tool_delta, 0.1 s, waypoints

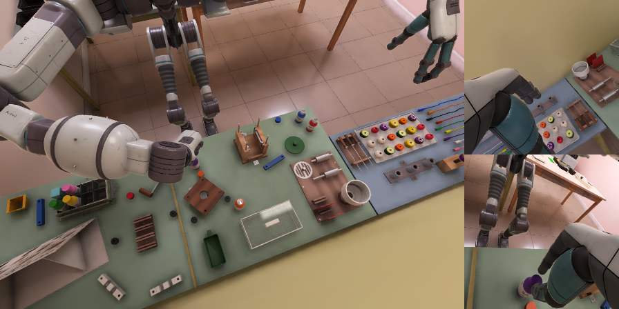R -140 671 307, 0 100 -1, 27 1 96, 8, tips 21 38 153, 23 78 155, 9 55 92. L 525 442 520, 0 100 0, -27 0 96, 119, tips 22 14 152, 30 -130 154, 6 -130 154. Base. Camera 767, 0 91 42, 100 0 0

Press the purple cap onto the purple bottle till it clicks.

R501500501499499500495t500502500i501496500m500500500 L500500500 B500500500
